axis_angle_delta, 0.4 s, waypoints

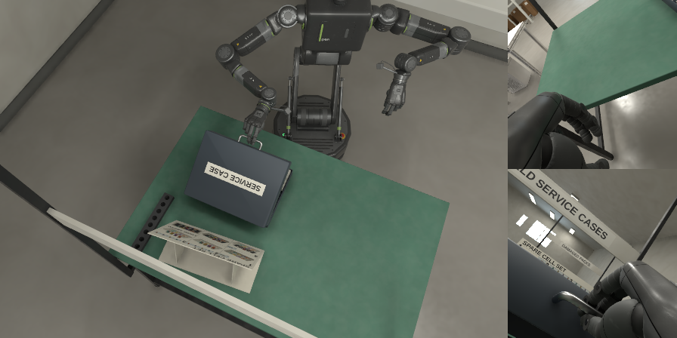R 598 -371 1042, 73 -31 -61, 56 -24 80, 0, tips 16 43 123, 24 50 125, 5 46 124, -10 43 56, -22 42 51. L 382 234 1002, 1 -7 -100, -99 14 -2, 27, tips 15 -26 124, 23 -67 125, 6 -68 125, -10 -41 66, -22 -39 59. Base. Camera 1484 -318 2564, -44 -2 -90, -3 100 -1

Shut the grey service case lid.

right position: -2.2 1.0 -3.4; rotation: -0.39 -0.92 0.00 3.0; gripper: 0.0; thumb: 0.1 1.4 -0.6; index: -0.3 -0.7 -0.3; middle: 0.0 -0.5 -0.3; ring: 0.0 0.0 0.0; little: 0.0 0.0 0.0
left position: 0.0 0.0 0.0; rotation: 0.21 -0.98 0.01 0.1; thumb: 0.0 0.0 0.0; index: 0.0 0.0 0.0; middle: 0.0 -0.1 0.0; ring: 0.0 0.0 0.0; little: 0.0 0.0 0.0
base: 0.0 0.0 0.0
